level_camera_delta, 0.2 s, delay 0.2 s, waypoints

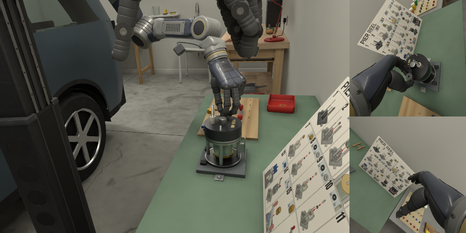R 2 40 251, 0 100 0, 100 0 -8, 96, tips 15 -12 123, 21 106 124, 4 106 125, -13 107 122, -28 104 102. L 114 293 658, 0 100 0, -39 0 92, 17, tips 16 -30 124, 24 -61 125, 6 -63 125, -10 -43 56, -22 -41 51. Base. Camera 1288, -3 42 91, 100 8 0

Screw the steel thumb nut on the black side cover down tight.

R500500500500500500500 L501501500500445500507t500504500i500496500m500496500r500500500l500500500 B500500500
